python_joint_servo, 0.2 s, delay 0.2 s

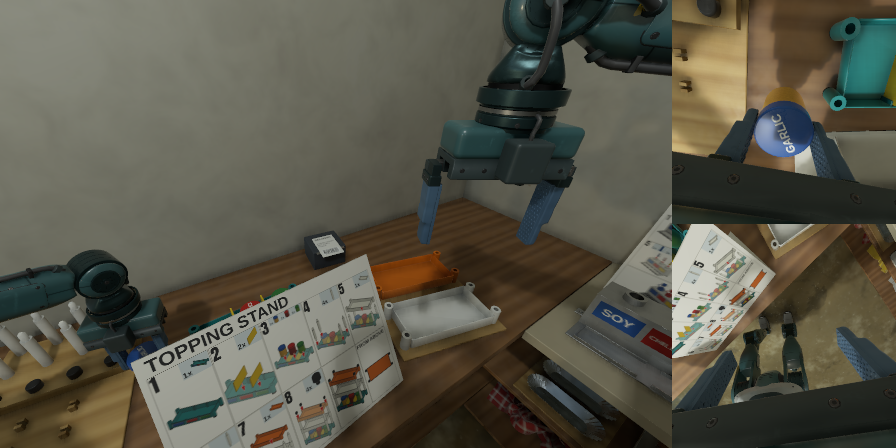R joints 133 41 -102 105 -55 98 -117, 383 -163 1264, 0 0 -100, 0 -100 0, 110. L joints 84 70 -100 102 84 -75 54, 426 371 949, -1 0 -100, 34 -94 -1, 56. Torso joints 480. Base. Camera 119 1 1432, 86 1 -51, 1 -100 0
right.servo_j([2.313, 0.719, -1.780, 1.834, -0.964, 1.712, -2.042])
right.gripper.move(0.110)
left.servo_j([1.458, 1.213, -1.746, 1.780, 1.473, -1.315, 0.934])
left.gripper.move(0.056)
torso.move(0.480)
base.move(0.000, 0.000, 0.000)

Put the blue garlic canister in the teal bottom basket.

right.servo_j([2.311, 0.720, -1.780, 1.837, -0.965, 1.709, -2.041])
left.servo_j([1.477, 0.915, -1.694, 1.524, 1.523, -1.377, 0.968])
left.gripper.move(0.046)
torso.move(0.481)
